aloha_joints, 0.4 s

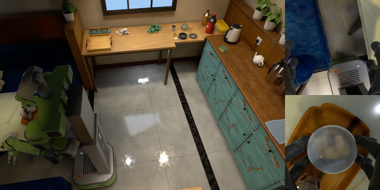R joints 26 -3 58 39 23 -99 153, 526 -449 797, 13 -21 -97, -85 -52 0, 73, tips 19 -46 146, 18 44 146, -18 44 146, -18 -45 146. L joints -15 -51 89 71 35 -109 125, 458 96 904, 33 -9 -94, -26 -97 0, 126, tips 18 74 147, 18 -74 147, -18 -74 147, -18 74 147. Torso joints 701. Base. Camera -444 775 2312, -9 -63 -77, -99 14 0
[-0.260, -0.882, 1.559, 1.237, 0.611, -1.898, 2.182, 1.00, 0.018, 0.074, 0.147, 0.018, -0.074, 0.147, -0.018, -0.074, 0.147, -0.018, 0.074, 0.147, 0.449, -0.052, 1.020, 0.683, 0.398, -1.730, 2.675, 0.58, 0.019, -0.046, 0.146, 0.018, 0.044, 0.146, -0.018, 0.044, 0.146, -0.018, -0.045, 0.146, 0.701, 0.000, 0.000, 0.000]

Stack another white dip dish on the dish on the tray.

[-0.260, -0.882, 1.559, 1.238, 0.611, -1.898, 2.182, 1.00, 0.018, 0.074, 0.147, 0.018, -0.074, 0.147, -0.018, -0.074, 0.147, -0.018, 0.074, 0.147, 0.437, -0.061, 1.106, 0.686, 0.449, -1.834, 2.698, 0.77, 0.019, -0.057, 0.146, 0.018, 0.057, 0.147, -0.018, 0.056, 0.146, -0.018, -0.058, 0.146, 0.701, 0.000, 0.000, 0.000]
